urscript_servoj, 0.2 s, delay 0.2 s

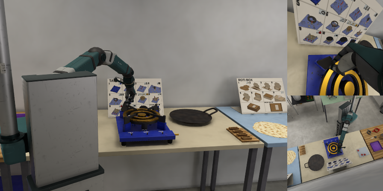R joints 60 62 55 44 7, 428 -591 960, -9 30 -95, 40 -86 -31, 0, tips 15 36 124, 16 54 125, 7 45 63. Torso joints 708. Base. Camera -970 248 1464, 79 -55 -26, -56 -83 3
servoj([1.0415, 1.0770, 0.9636, 0.7687, 0.1172])
rq_move(255)
set_thumb([0.015, 0.036, 0.124])
set_index([0.016, 0.054, 0.125])
set_middle([0.007, 0.045, 0.063])
set_torso([0.708])
set_base([0.000, 0.000, 0.0000])

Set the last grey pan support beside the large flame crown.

servoj([1.0394, 1.0550, 1.0195, 0.7341, 0.1187])
rq_move(254)
set_thumb([0.015, 0.044, 0.121])
set_index([0.018, 0.043, 0.121])
